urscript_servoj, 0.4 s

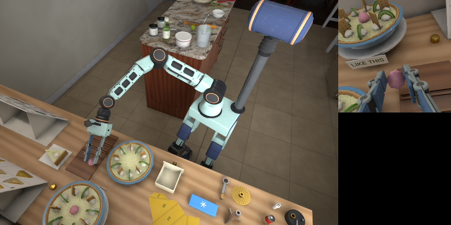R joints 77 66 68 83 -20 28 128, 686 -291 100, 76 27 -59, 33 -94 0, 34. Torso joints 301. Base. Camera 806 234 979, -51 -35 -78, -60 80 3
servoj([1.3460, 1.1494, 1.1849, 1.4487, -0.3489, 0.4863, 2.2286])
rq_move(193)
set_torso([0.301])
set_base([0.000, 0.000, 0.0000])

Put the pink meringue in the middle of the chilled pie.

servoj([1.5045, 1.1299, 1.3308, 1.6569, -0.3476, 0.5932, 2.1314])
rq_move(195)
set_torso([0.302])
